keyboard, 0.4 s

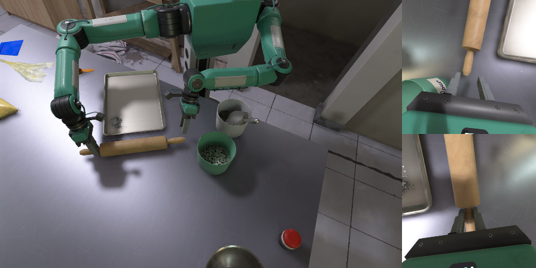R -353 843 463, 27 93 -26, 23 -33 -92, 21. L -8 796 560, -15 90 -41, -20 37 90, 42. Camera 1786, 7 83 55, 100 -8 0

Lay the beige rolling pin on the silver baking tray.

R> x21 L> a8 f37 s22 e1
